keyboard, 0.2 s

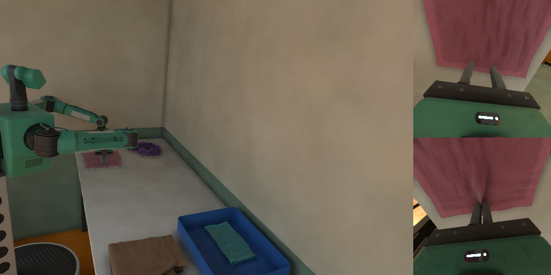R -595 870 1810, -1 100 0, 91 0 41, 4. L -673 845 2001, -1 100 0, -92 -1 -40, 40. Base. Camera 889, 3 32 95, 99 -11 0

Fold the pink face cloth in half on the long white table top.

R> x4 L> a3 f16 s1
